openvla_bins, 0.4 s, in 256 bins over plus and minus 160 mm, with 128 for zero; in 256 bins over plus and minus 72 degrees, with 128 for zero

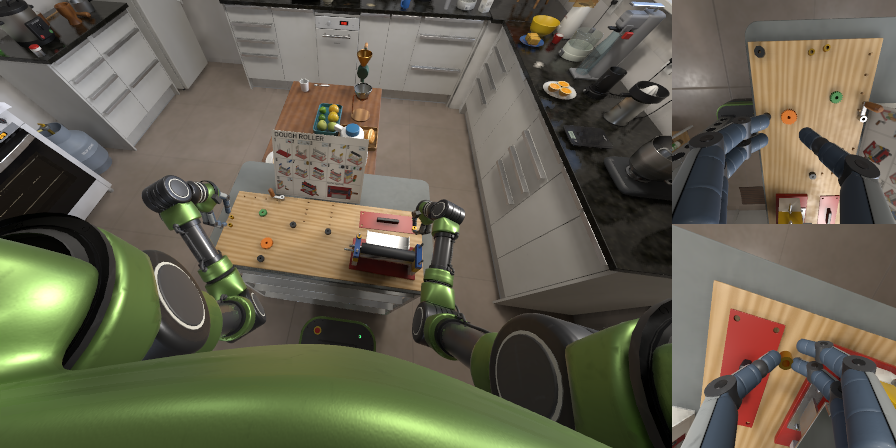R 337 11 942, 0 47 88, 26 85 -45, 13, tips 0 -12 146, 12 22 146, -12 14 148. L -383 -26 765, 0 47 88, 26 -85 45, 32, tips 0 25 146, 12 -24 146, -12 -25 147. Base. Head 8 62. Camera 1825, 0 -47 -88

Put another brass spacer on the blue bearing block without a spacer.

119 132 54 128 116 106 0 128 128 128 128 128 128 128 128 128 128 128 128 128 128 128 66 128 128 128 128 128 128 128 128 128 128 128 128 128 128
